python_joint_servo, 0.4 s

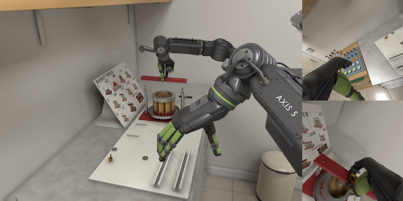R joints 114 56 -107 70 66 -111 106, 503 -530 242, 0 0 -100, -21 -98 0, 27, tips 15 24 124, 24 65 125, 7 66 125, -10 42 56, -22 41 51. L joints 112 65 -73 124 87 -96 58, 405 247 318, 0 -1 -100, -100 -1 0, 96, tips 15 12 123, 21 -106 124, 4 -106 125, -13 -107 122, -28 -104 102. Torso joints 425. Base. Camera 436 693 626, 10 -92 -39, -99 -10 -4
right.servo_j([1.987, 0.974, -1.862, 1.223, 1.143, -1.933, 1.852])
right.gripper.move(0.027)
right.move_thumb(0.015, 0.024, 0.124)
right.move_index(0.024, 0.065, 0.125)
right.move_middle(0.007, 0.066, 0.125)
right.move_ring(-0.010, 0.042, 0.056)
right.move_little(-0.022, 0.041, 0.051)
left.servo_j([1.958, 1.134, -1.279, 2.160, 1.513, -1.678, 1.019])
left.gripper.move(0.096)
left.move_thumb(0.015, 0.012, 0.123)
left.move_index(0.021, -0.106, 0.124)
left.move_middle(0.004, -0.106, 0.125)
left.move_ring(-0.013, -0.107, 0.122)
left.move_little(-0.028, -0.104, 0.102)
torso.move(0.425)
base.move(0.000, 0.000, 0.000)

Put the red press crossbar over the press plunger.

right.servo_j([1.960, 0.984, -1.856, 1.247, 1.144, -1.920, 1.879])
right.gripper.move(0.012)
right.move_thumb(0.017, 0.041, 0.120)
right.move_index(0.022, 0.054, 0.122)
right.move_middle(0.006, 0.058, 0.122)
right.move_ring(-0.011, 0.043, 0.055)
right.move_little(-0.021, 0.041, 0.051)
left.servo_j([1.958, 1.136, -1.278, 2.160, 1.514, -1.678, 1.018])
